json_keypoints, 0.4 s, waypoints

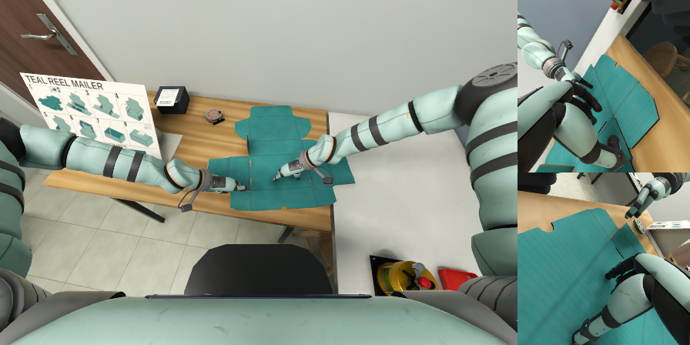R 420 -101 12, 9 2 -100, -8 100 1, 56, tips 11 -8 104, 11 85 105, 5 37 62. L 361 82 39, 19 -20 -96, -3 98 -21, 25, tips 13 -13 91, 13 -65 91, 5 -37 63. Base. Head 0 53. Camera 122 0 580, 50 0 -87, 0 -100 0
{"right": {"points": [408.7, -103.4, 131.3, 422.8, -139.5, 11.5, 417.1, -63.5, 12.2], "thumb": [11.1, -8.1, 103.9], "index": [11.1, 84.7, 104.7], "middle": [5.2, 36.8, 62.3]}, "left": {"points": [337.2, 105.7, 154.4, 359.8, 104.2, 34.4, 361.3, 59.7, 43.9], "thumb": [13.5, -12.8, 91.0], "index": [13.3, -65.2, 91.3], "middle": [5.2, -36.6, 62.8]}, "base": [0.0, 0.0, 0.000], "head": [-0.002, 0.932]}

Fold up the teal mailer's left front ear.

{"right": {"points": [410.3, -103.2, 120.0, 423.7, -138.5, 0.5, 418.2, -65.9, 0.6], "thumb": [13.4, -6.1, 104.9], "index": [13.4, 85.1, 105.7], "middle": [5.2, 36.8, 62.2]}, "left": {"points": [319.8, 117.8, 135.6, 341.4, 116.3, 15.4, 342.8, 71.8, 24.8], "thumb": [13.4, -12.7, 91.0], "index": [13.3, -65.0, 91.8], "middle": [5.2, -36.6, 62.9]}, "base": [-0.1, 0.1, 0.000]}
